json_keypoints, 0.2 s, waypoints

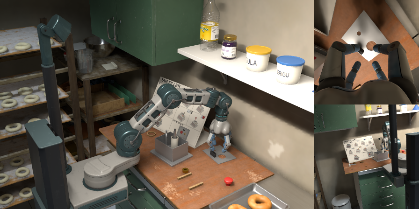R 695 -79 80, 0 0 -100, -6 -100 0, 58, tips 0 -39 158, 38 0 157, 0 38 158, -39 0 157. Base. Camera -459 -1307 1117, 48 76 -43, 85 -53 0
{"arm": {"points": [694.4, -79.1, 200.0, 697.3, -40.2, 80.0, 692.4, -117.9, 79.9], "thumb": [0.0, -38.7, 157.8], "index": [38.1, 0.0, 157.2], "middle": [0.0, 38.2, 157.7], "ring": [-38.8, 0.0, 157.3]}, "base": [0.0, 0.0, 0.000]}

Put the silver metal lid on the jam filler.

{"arm": {"points": [684.7, -65.6, 190.0, 687.2, -26.6, 70.0, 681.9, -104.2, 69.9], "thumb": [0.0, -38.3, 157.8], "index": [38.2, 0.0, 158.0], "middle": [0.0, 38.2, 157.6], "ring": [-38.9, 0.0, 157.3]}, "base": [-0.3, 0.0, 0.000]}
